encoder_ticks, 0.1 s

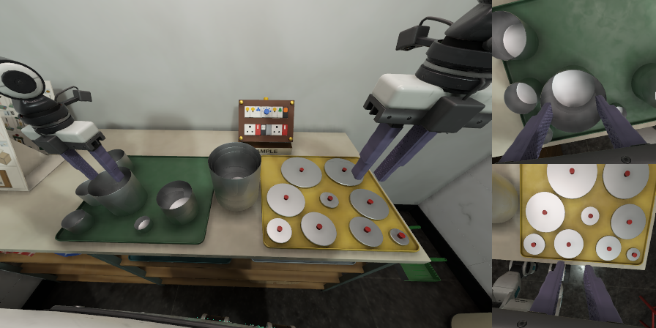R joints 123 50 -97 113 -64 98 -117, 380 -210 268, 0 0 -100, 0 -100 0, 32. L joints 125 77 -123 102 98 -90 23, 411 438 147, 0 0 -100, 0 -100 0, 70. Torso joints 356. Base. Head 6 46. Camera 150 8 506, 69 7 -72, 10 -100 0
3446,2619,939,3332,1324,3165,720,32,3473,2922,651,3211,3162,1024,2315,70,356,0,0,2048,2112,2572

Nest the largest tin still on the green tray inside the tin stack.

3446,2619,939,3332,1324,3165,720,32,3466,2923,649,3212,3157,1031,2314,70,356,0,0,2048,2113,2572
